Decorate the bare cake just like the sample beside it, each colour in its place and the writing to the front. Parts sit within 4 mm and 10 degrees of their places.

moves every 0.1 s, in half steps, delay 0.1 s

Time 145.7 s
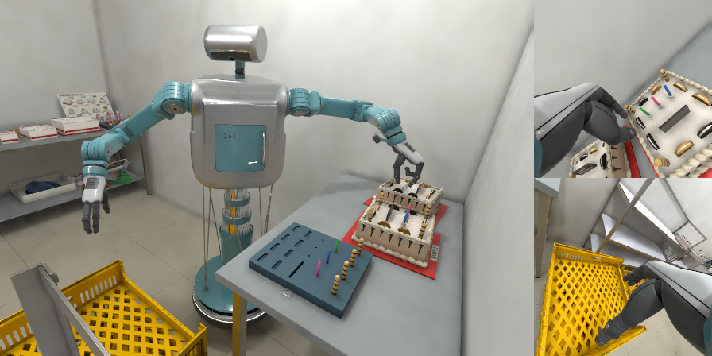C522 R373616432500600500520500402096t515488623i521606624m504606625e354568526 L619582456500600500420500560012t515472624i515434626m507457574e608531545

L423498423
L423502423500498502500
L424506425
L424510425498498500500
L426514424
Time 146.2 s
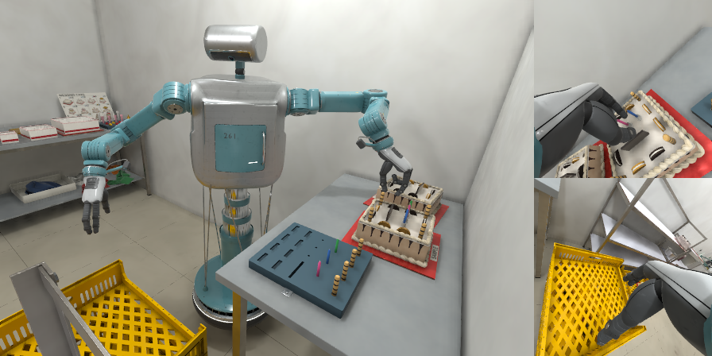C522 R373616432500600500520500402096t515488623i521606624m504606625e354568526 L601583438500600501419500559012t515472624i515434626m507457574e607520517

L426522426e466478393
L429532428500498500500
L434544433
L440560442
L457574456
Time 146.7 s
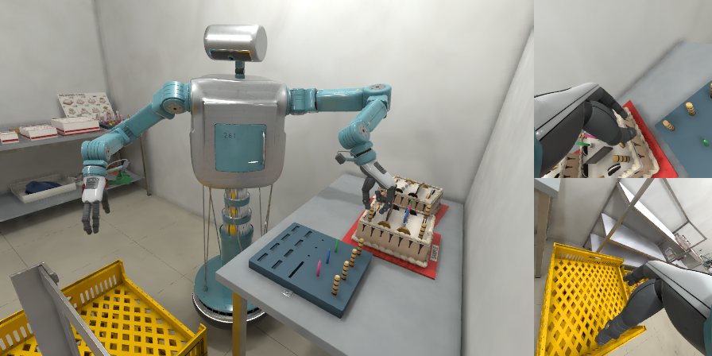C522 R373616432500600500520500402096t515488623i521606624m504606625e354568526 L580593418500600501418500558012t515472624i515434626m507457574e597520491

L473580471e468538450
L487576487e479530470
L495568495
L500554500
L500540502
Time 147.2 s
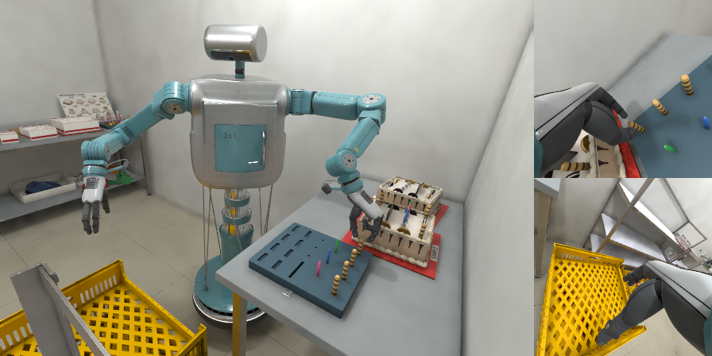C522 R373616432500600500520500402096t515488623i521606624m504606625e354568526 L577611414500600500418500558012t515472624i515434626m507457574e591528482

L500522500
L500510500
hold
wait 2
Lt500496500i501506500
L502500500
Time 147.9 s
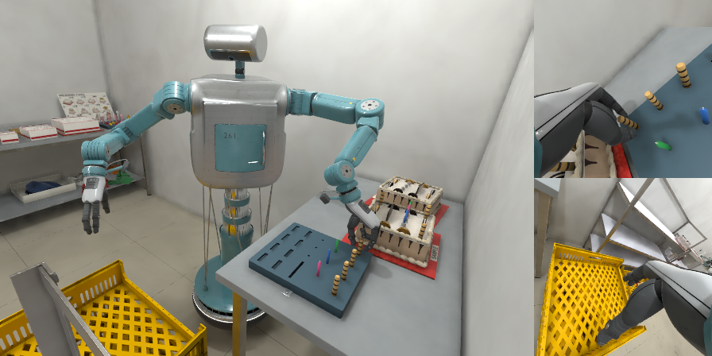C522 R373616432500600500520500402096t515488623i521606624m504606625e354568526 L576615414500600500418500558012t515472624i515434626m507457574e591530482

Lt500496500
Lt500496500i500506500
Lt500496500i500505500
Lt500496500i500506500
Lt500499500i500503499
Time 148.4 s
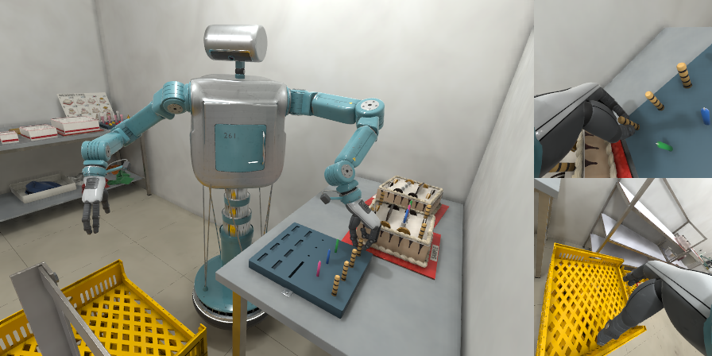C522 R373616432500600500520500402096t515488623i521606624m504606625e354568526 L577615414500600500418500558002t515467624i516442626m507457574e591530482

Lt500496499i501506498m500500499
Lt501492497i502509496m500500497
Lt501489496i502510496
L500492500m500500497
L500478500t501489497i501510497m500500497
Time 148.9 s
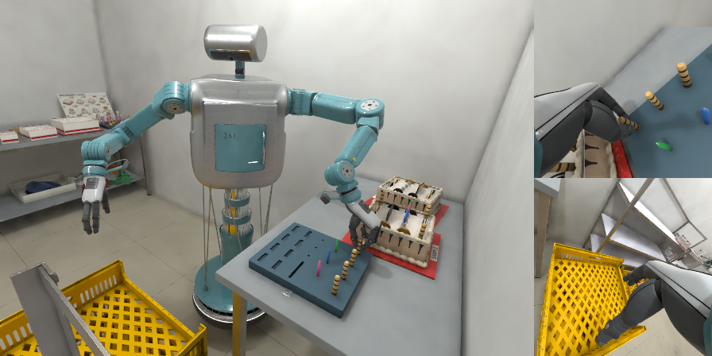C522 R373616432500600500520500402096t515488623i521606624m504606625e354568526 L577615414500600500418500558001t515466624i516444625m507457571e591530482

L500458500m500500497
L502438502m500500497
L508422507500498500500e515458519
L515408511i502511496m500500497e519450529
L525402521502496500500e523454540
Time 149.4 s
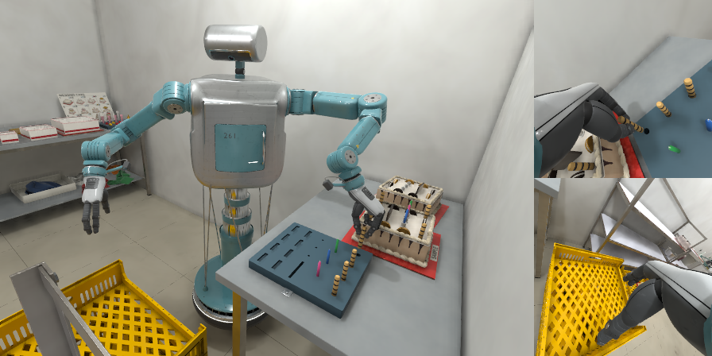C522 R373616432500600500520500402096t515488623i521606624m504606625e354568526 L578600415500600500418500557001t515466624i516444626m507456568e594521487

L536404533e531460557
L548416542500496502500m500500497e535470566
L561428552500496500500e536482578
L568440559500494500500e536494586
L574452563m500499499e532506589
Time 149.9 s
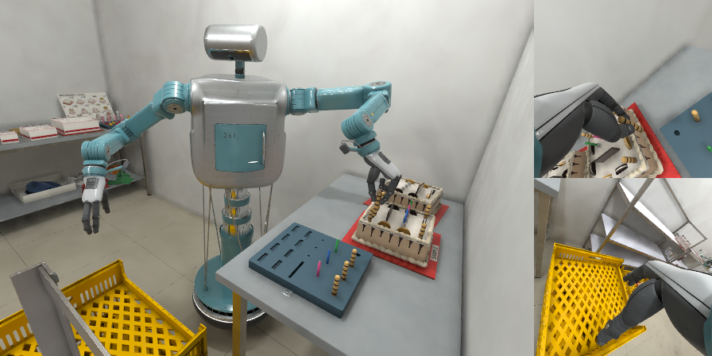C522 R373616432500600500520500402096t515488623i521606624m504606625e354568526 L592576427500600499416500554001t515466624i516444626m507456564e603515506

L578466567502496500500e529518592
L581476570502494500500e523526593
L582484572502494500500e516532589
L582490572500494500500e509538586
L584496572500494500500
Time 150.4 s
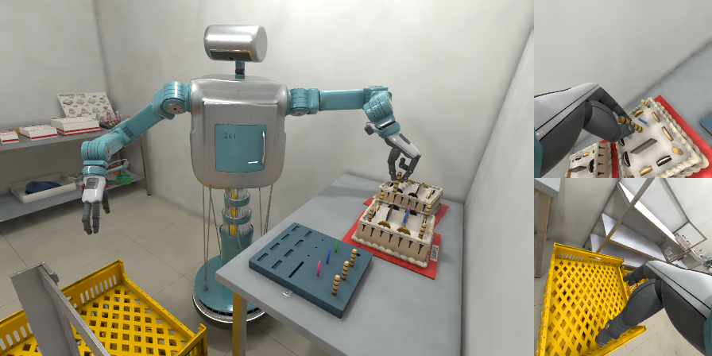C522 R373616432500600500520500402096t515488623i521606624m504606625e354568526 L611570444500600500414500550001t515466624i516444626m507455563e609522530

L584500572500494500500
L584504572502494498500
L584508572502494498500
L582510572500494500500
L582512572500494500500e485538551
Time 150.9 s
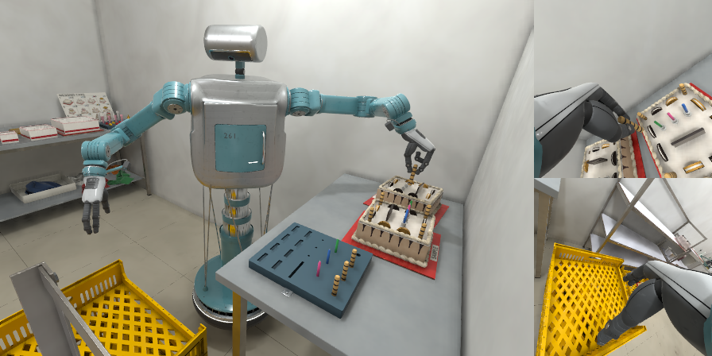C522 R373616432500600500520500402096t515488623i521606624m504606625e354568526 L635571465500600500411500545001t515466624i516444626m507455563e607533549

L582514572502494500500e483540545
L582514572500494500500
L584516572500494498500
L582518572
L581520570500496498500
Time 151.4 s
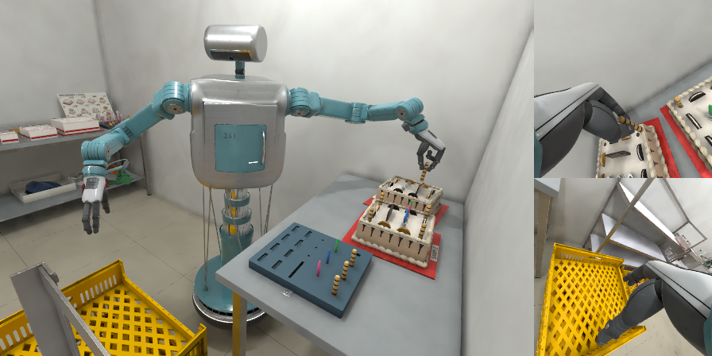C522 R373616432500600500520500402096t515488623i521606624m504606625e354568526 L657575484500600500409500541001t515466624i516444626m507455563e603540559

L581522570500494500500e492514512
L581524570
L581526568500496498500
L576530567502496498500
L572536564
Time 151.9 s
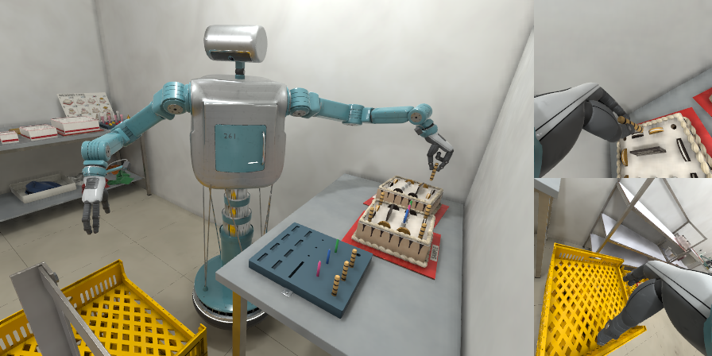C522 R373616432500600500520500402096t515488623i521606624m504606625e354568526 L677581501500600500407500538001t515466624i516444626m507455563e602541560

L561540554500498500500
L548544542
L535542529e506502480
L520540516e503508485
L508530507
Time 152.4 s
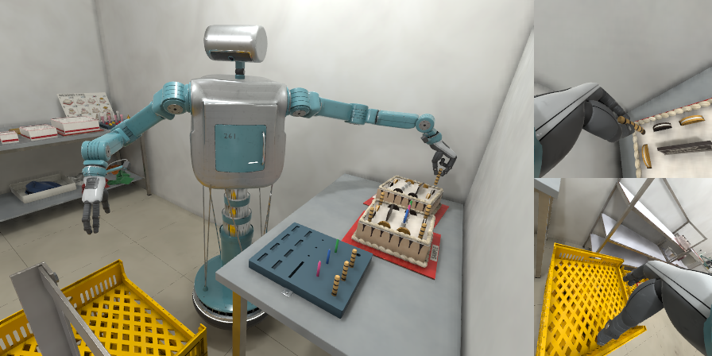C522 R373616432500600500520500402096t515488623i521606624m504606625e354568526 L690592513499600500407499536001t515466624i516444626m507455563e604541555

L502518502t502489497
hold
hold
hold
L500502500
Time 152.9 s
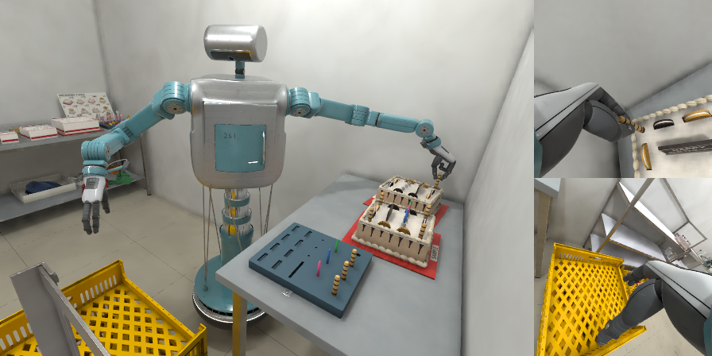C522 R373616432500600500520500402096t515488623i521606624m504606625e354568526 L691595513499600500407500536001t516466624i516444626m507455563e604541554

L502506500
L504508499
L504508499
L500512500
L500512500
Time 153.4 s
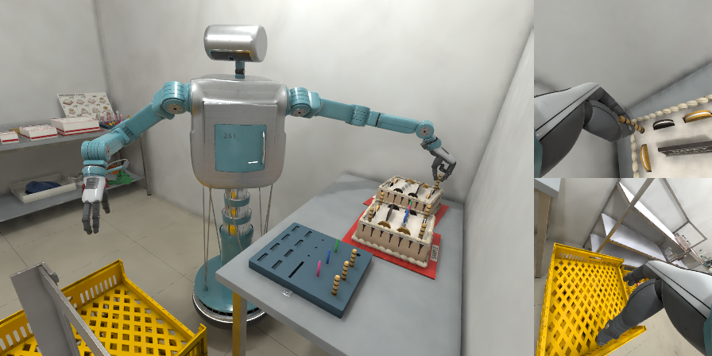C522 R373616432500600500520500402096t515488623i521606624m504606625e354568526 L691597513499600500407499536001t516466624i516444626m507455563e604541553

L498512500
L500512500
L498512500
L500510500
L500512500
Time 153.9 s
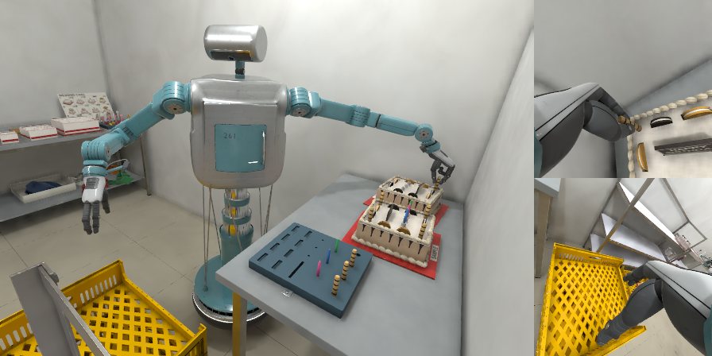C522 R373616432500600500520500402096t515488623i521606624m504606625e354568526 L691600513499600500407500536001t516466624i516444626m507455563e604541553

L500512500
L498512500
L498510502
L500506500
L500502500
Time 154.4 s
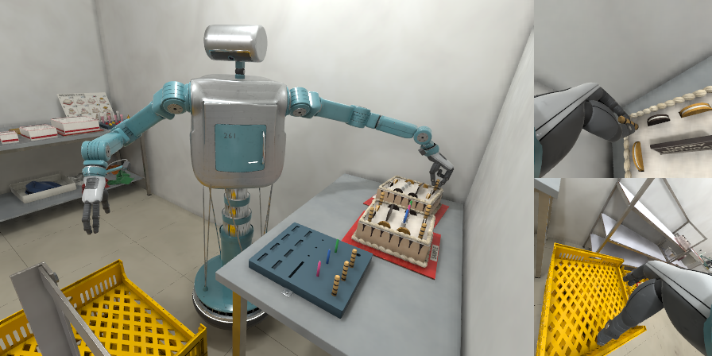C522 R373616432500600500520500402096t515488623i521606624m504606625e354568526 L691603513499600500407500536001t516466624i516444626m507455563e604542553

hold
hold
Lt501493498i501507498
L500500500500498500500t500498499i500502499
Lt500501500i500499500
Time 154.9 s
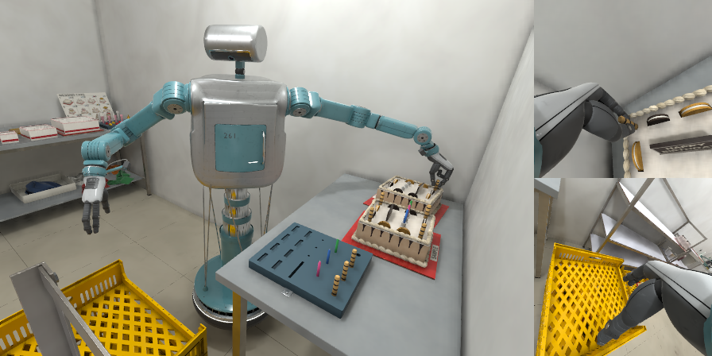C522 R373616432500600500520500402096t515488623i521606624m504606625e354568526 L691603513499600500407500536001t516466624i516444626m507455563e604542553

Lt500501500i500499500
L500496500t500502500i500498500
L500488500t500502500i500498500
L500474500t500506500i499492500m500500502
L497458497t500505500i499493500
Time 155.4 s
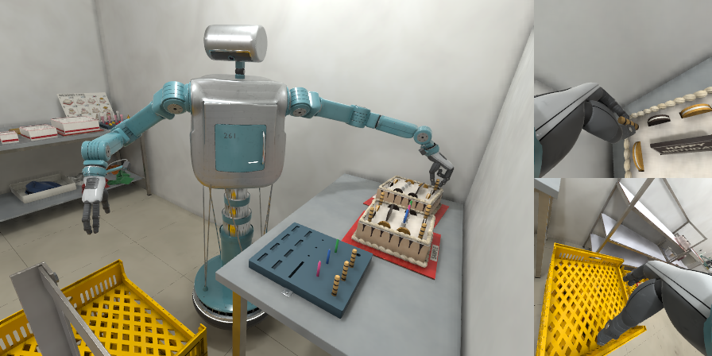C522 R373616432500600500520500402096t515488623i521606624m504606625e354568526 L691601513499600500407499536005t516469624i516441626m507455563e604541553

L484448485t500502500m500501507
L467444471500502500500m500501504
L444454451m500502505e490510527
L428468434500504500500m499501504e489514523
L420478426500504500500
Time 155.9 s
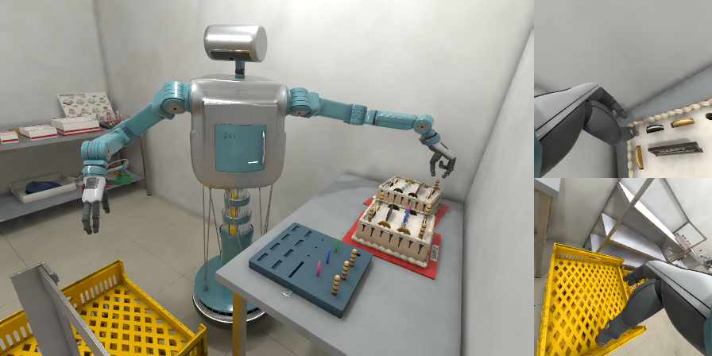C522 R373616432500600500520500402096t515488623i521606624m504606625e354568526 L680588503500600500407500537011t516472624i515434626m507458570e602542560

L417484422500504500500
L415488423500504500500m500499502
L415490423500506502500
L416492425500506502500e508494482
L417494422500506502500m500499501e511492475
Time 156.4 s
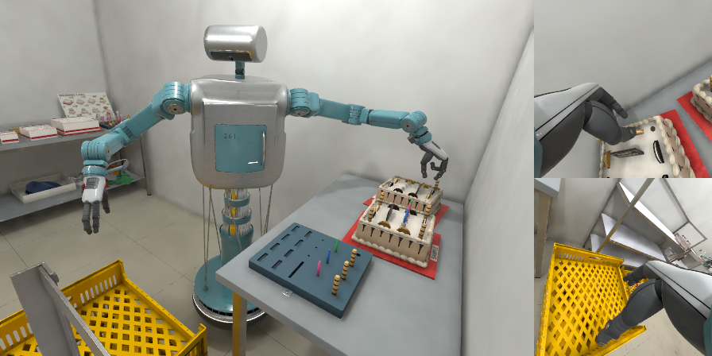C522 R373616432500600500520500402096t515488623i521606624m504606625e354568526 L658585483500600501409500541011t516472624i515434626m506457573e603541559

L417494422498506500500
L415494423498506500500
L416496425500506502500
L418496424500506502500
L418498424500506502500
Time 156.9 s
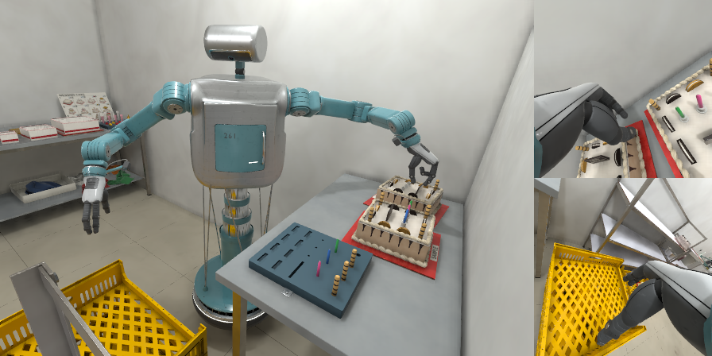C522 R373616432500600500520500402096t515488623i521606624m504606625e354568526 L635583463500600500411500546011t516472624i515434626m506456574e607533547

L415498423500506500500
L416498425500506500500
L416500425500506500500
L417502422498506502500
L415504423498506502500
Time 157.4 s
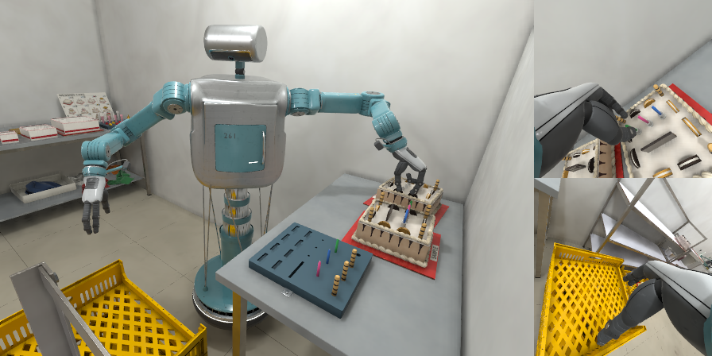C522 R373616432500600500520500402096t515488623i521606624m504606625e354568526 L615583444501600501413500550011t516472624i515434626m506456574e608522525

L418506424500506500500
L418508424500506500500
L418510424500506500500
L416514425498506500500
L418520426
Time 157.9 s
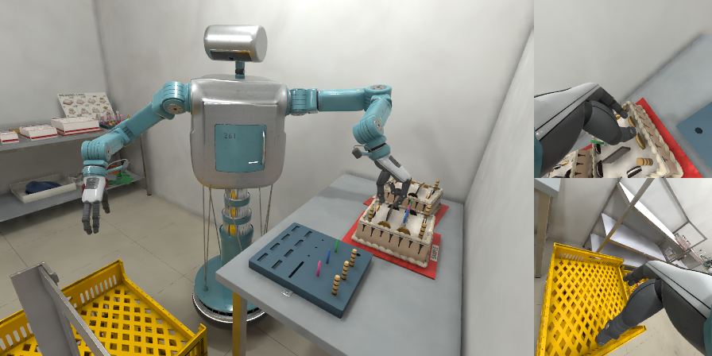C522 R373616432500600500520500402096t515488623i521606624m504606625e354568526 L590586422500600500416500555011t516472624i515434626m506456574e601518499

L420526426500504500500
L422536427500504500500
L426546433498504500500
L439562446e442530433
L454576459500502500500e450536450
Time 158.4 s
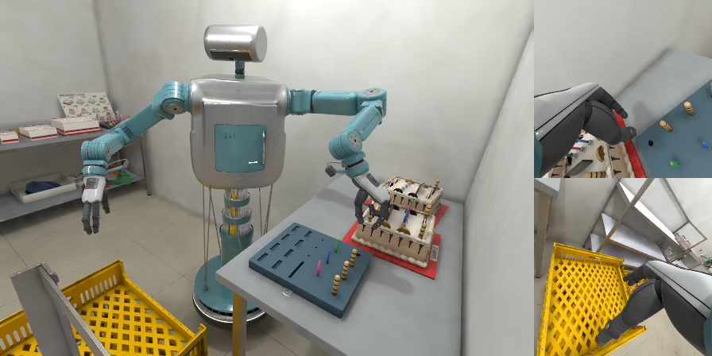C522 R373616432500600500520500402096t515488623i521606624m504606625e354568526 L571597404500600500418500557011t516472624i515434626m506456574e586523477

L476578477e466544469
L492572492e480538484
L500558500
L500542502
L500524500
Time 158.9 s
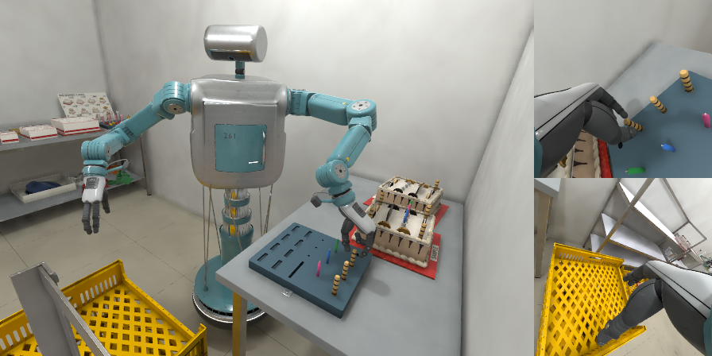C522 R373616432500600500520500402096t515488623i521606624m504606625e354568526 L567613401500600501418500558011t516472624i515434626m506456574e580532472

L500510500
hold
hold
L500500500t499497500i500504500
Lt500495500i501507500
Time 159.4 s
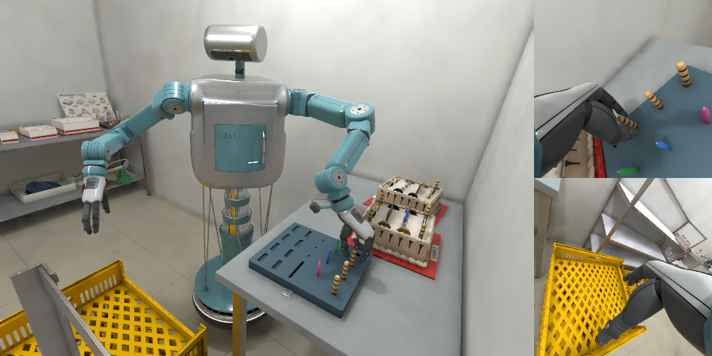C522 R373616432500600500520500402096t515488623i521606624m504606625e354568526 L567615401500600500418500557011t515471624i515435626m506456574e580533471

hold
Lt500496500i501507500
Lt500496500i501507500
Lt500496500i501507500
Lt500498499i500504498
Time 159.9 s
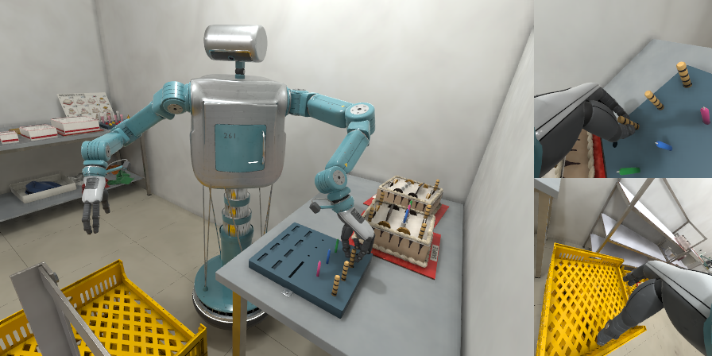C522 R373616432500600500520500402096t515488623i521606624m504606625e354568526 L567615401500600500418500557002t515467625i516443627m506456574e580533471

Lt501494498i501507497m500500498
Lt501489496i501510495m500500497
Lm500500497
L500498500t501488496i502511496m500500497
L500486500t501489497m500500497
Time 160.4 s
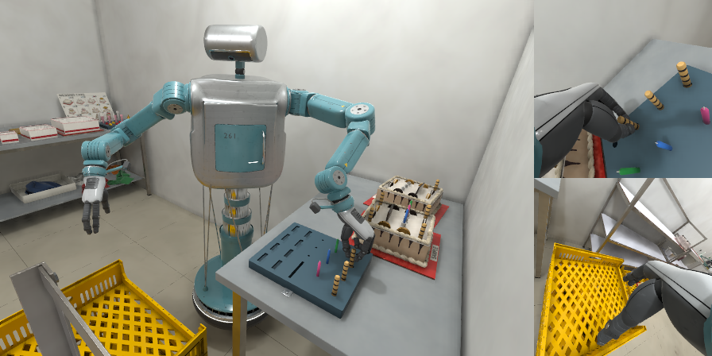C522 R373616432500600500520500402096t515488623i521606624m504606625e354568526 L567615401500600500418500558001t516466624i516444625m506456571e580533471

L502468500m500500497
L502446502m500500497
L505430505
L513416513500502500500m500500497e528448526
L526408523e537442539
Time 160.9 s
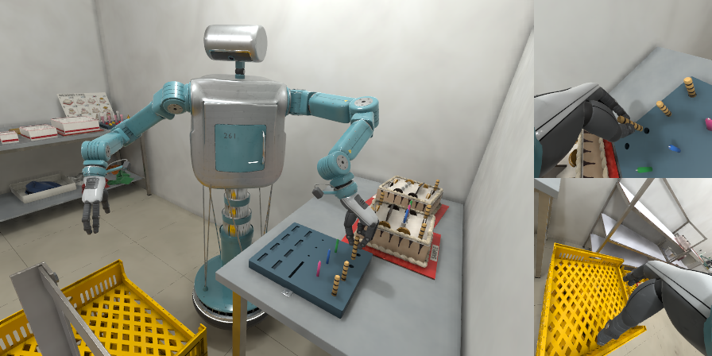C522 R373616432500600500520500402096t515488623i521606624m504606625e354568526 L569600402500600500419500558001t516465624i517443626m506456567e584525475

L541410536500502500500e547450553
L553418546500502500500m500500497e551460564
L564432555502504502500e553470574
L571444562502504502500e553480582
L576456565
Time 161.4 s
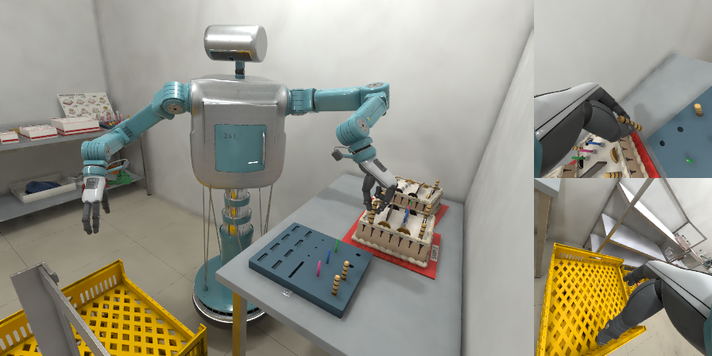C522 R373616432500600500520500402096t515488623i521606624m504606625e354568526 L583580415500600500420500560001t516465624i517443626m506456563e598515493

L579464568500504500500
L581474570
L582480572500504500500
L582486572
L584488572502504500500
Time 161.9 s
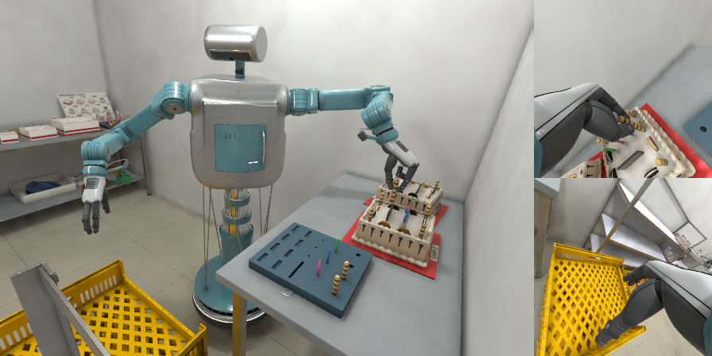C522 R373616432500600500520500402096t515488623i521606624m504606625e354568526 L607573435500600500422500563001t516465624i517443626m506456563e608520520

L584492572502504500500
L584496572500504500500
L584500572500504498500
L584502573
L582504574500502500500e487536569
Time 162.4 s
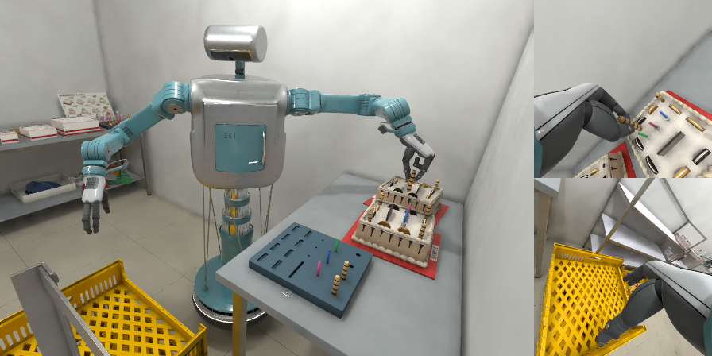C522 R373616432500600500520500402096t515488623i521606624m504606625e354568526 L629572455500600500425500566001t516465624i517443626m506456563e608529543

L582508574500504500500e486538556
L584512572e485536551
L584518572502504500500e485528542
L581524570e485524536
L579530568
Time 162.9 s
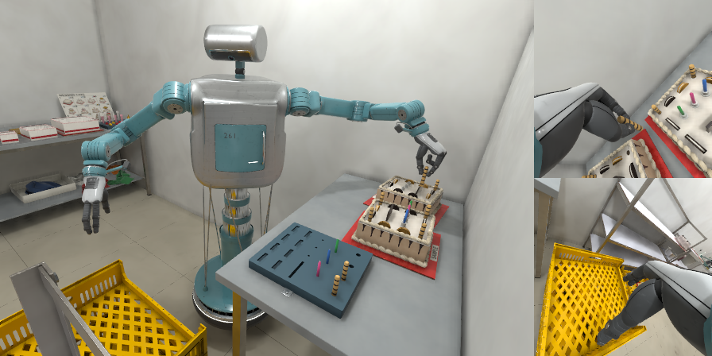C522 R373616432500600500520500402096t515488623i521606624m504606625e354568526 L651577474500600500427500568001t516465624i517443626m506456563e604537556

L571542562500502498500
L561552554
L546558541
L530558526
L515552513500502500500e500508498
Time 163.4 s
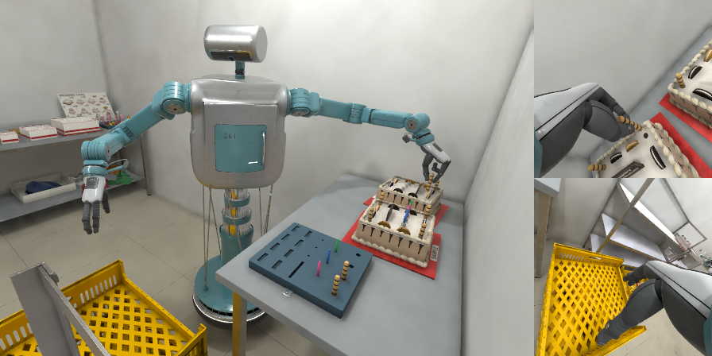C522 R373616432500600500520500402096t515488623i521606624m504606625e354568526 L664591485500600500427500569001t516465624i517443626m506456563e602540559

L508542507e501508496
L502526502500500500500e500504498
L500512500
hold
hold
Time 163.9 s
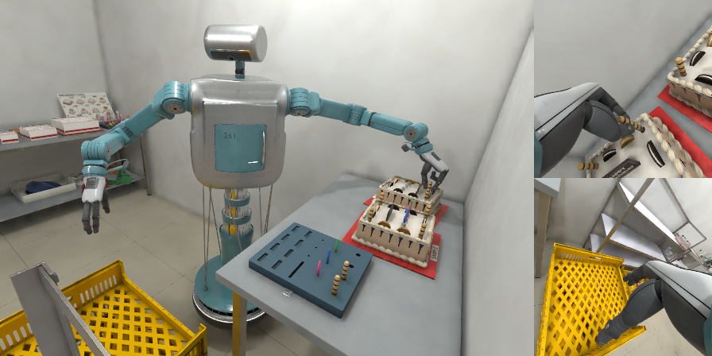C522 R373616432500600500520500402096t515488623i521606624m504606625e354568526 L665596486500600500428500569001t516465624i517443626m506456563e602541559

hold
L500502500
L498506500
L498508500
L500510500
L500512500
L500512500
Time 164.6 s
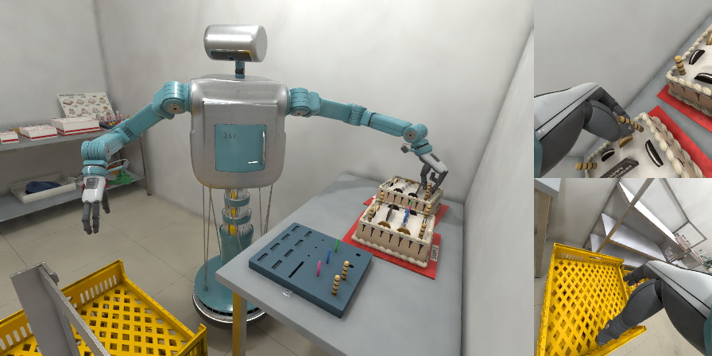C522 R373616432500600500520500402096t515488623i521606624m504606625e354568526 L664598486500600500428500569001t516465624i517443626m506456563e602541559

L500512500
L500512500
L500512500
L500512500
L500512500
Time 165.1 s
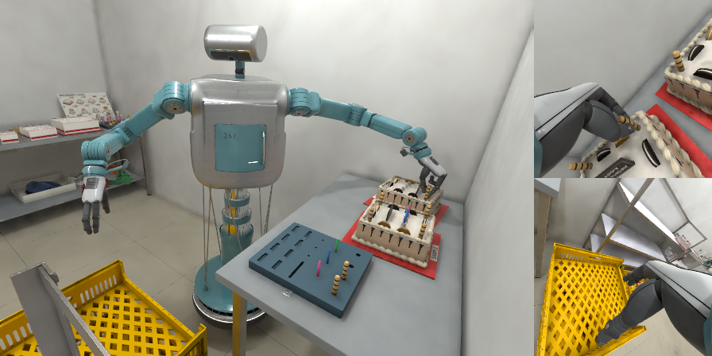C522 R373616432500600500520500402096t515488623i521606624m504606625e354568526 L664601486500600500428500569001t516465624i517443626m506456563e603541558

L500512500
L500510500
L500508500
hold
hold
